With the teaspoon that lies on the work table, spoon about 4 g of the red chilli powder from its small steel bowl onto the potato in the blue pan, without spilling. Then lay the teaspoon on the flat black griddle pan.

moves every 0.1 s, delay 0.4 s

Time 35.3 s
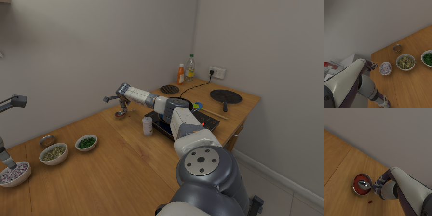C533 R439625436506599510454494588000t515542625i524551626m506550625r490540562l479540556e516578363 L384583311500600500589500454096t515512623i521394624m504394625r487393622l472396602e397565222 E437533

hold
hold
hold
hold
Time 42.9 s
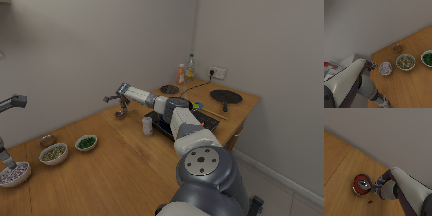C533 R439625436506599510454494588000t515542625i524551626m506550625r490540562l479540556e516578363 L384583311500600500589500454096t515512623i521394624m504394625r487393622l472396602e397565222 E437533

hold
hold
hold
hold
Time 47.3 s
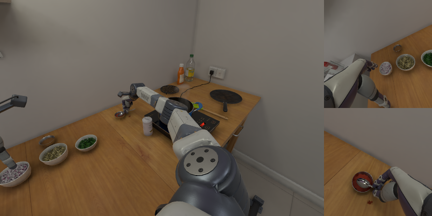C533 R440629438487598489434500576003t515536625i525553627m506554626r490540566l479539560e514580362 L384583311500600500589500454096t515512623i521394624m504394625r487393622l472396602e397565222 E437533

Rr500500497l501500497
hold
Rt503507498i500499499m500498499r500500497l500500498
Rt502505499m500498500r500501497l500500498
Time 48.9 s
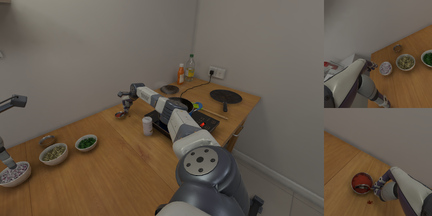C533 R440629438487598489434500576000t514541624i523548625m506551625r490542556l478541551e514580362 L384583311500600500589500454096t515512623i521394624m504394625r487393622l472396602e397565222 E437533

hold
hold
hold
hold
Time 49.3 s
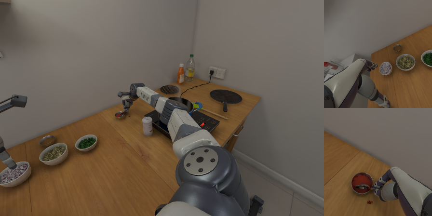C533 R440629438487598489434500576000t514540624i523548625m506550625r490542556l478541551e514580362 L384583311500600500589500454096t515512623i521394624m504394625r487393622l472396602e397565222 E437533

hold
hold
hold
hold
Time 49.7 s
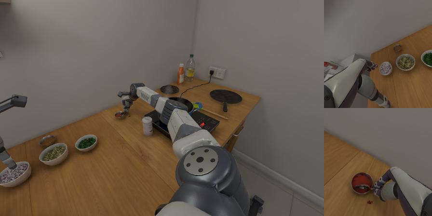C533 R440629438487598489434500576000t514540624i523548625m506550625r490542556l478541551e514580362 L384583311500600500589500454096t515512623i521394624m504394625r487393622l472396602e397565222 E437533

hold
hold
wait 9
Rt502508497i501500500
hold
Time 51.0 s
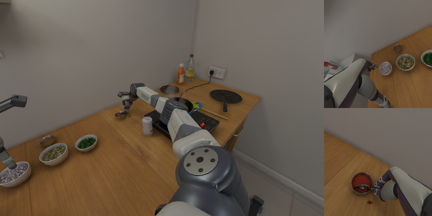C533 R440629438487598489434500576000t514540624i523548625m506550625r490542556l478541551e514580362 L384583311500600500589500454096t515512623i521394624m504394625r487393622l472396602e397565222 E437533

hold
hold
hold
hold
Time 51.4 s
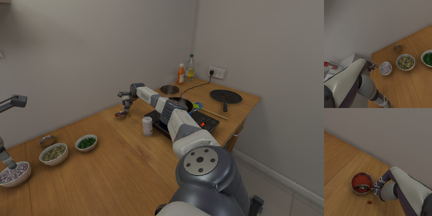C533 R440629438487598489434500576000t514541624i523548625m506550625r490542556l478541551e514580362 L384583311500600500589500454096t515512623i521394624m504394625r487393622l472396602e397565222 E437533

hold
hold
hold
hold
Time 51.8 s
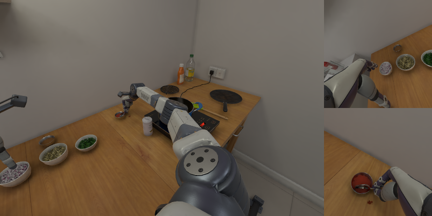C533 R440629438487598489434500576000t514541623i524548625m506551625r490542556l478541551e514580362 L384583311500600500589500454096t515512623i521394624m504394625r487393622l472396602e397565222 E437533

Rt502508498i499498500
hold
Rt501506498i499497499
hold
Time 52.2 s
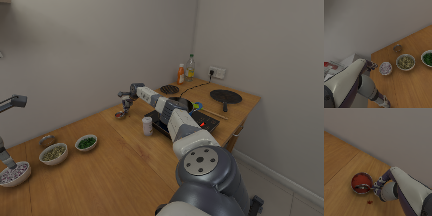C533 R440629438487598489434500576000t514541623i524548625m506551625r490542556l478541551e514580362 L384583311500600500589500454096t515512623i521394624m504394625r487393622l472396602e397565222 E437533

Rm500497498
hold
hold
hold
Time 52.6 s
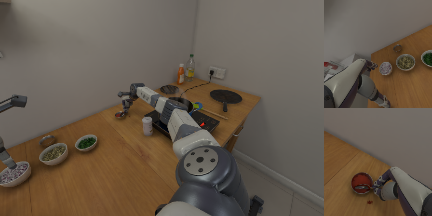C533 R440629438487598489434500576000t515542623i524549625m506551625r490542556l478541551e514580362 L384583311500600500589500454096t515512623i521394624m504394625r487393622l472396602e397565222 E437533

hold
hold
hold
hold
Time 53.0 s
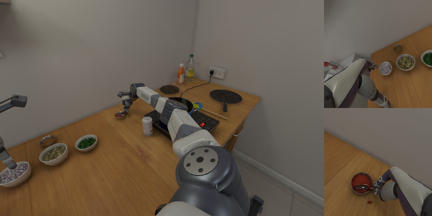C533 R440629438487598489434500576000t514542623i524548625m506551624r490542556l478541551e514580362 L384583311500600500589500454096t515512623i521394624m504394625r487393622l472396602e397565222 E437533

hold
hold
hold
hold
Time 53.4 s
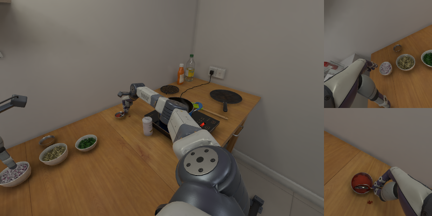C533 R440629438487598489434500576000t514542623i524548625m506551624r490542556l478541551e514580362 L384583311500600500589500454096t515512623i521394624m504394625r487393622l472396602e397565222 E437533

hold
hold
hold
R500498500
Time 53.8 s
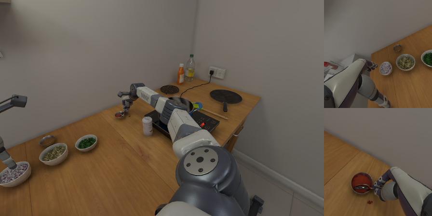C533 R440629438487598489434500576000t514542623i524548625m506551624r490542556l478541551e514580362 L384583311500600500589500454096t515512623i521394624m504394625r487393622l472396602e397565222 E437533

R499495501
R499493502
R498493502
R498493502
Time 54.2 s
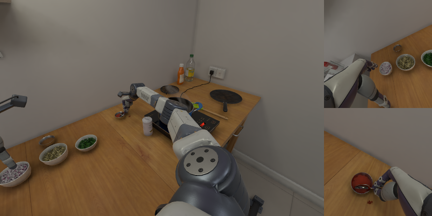C533 R440629438487598489434500576000t514542623i524548625m506551624r490542556l478541551e514580362 L384583311500600500589500454096t515512623i521394624m504394625r487393622l472396602e397565222 E437533

R497492502
R497492502
R497493502
R498495502
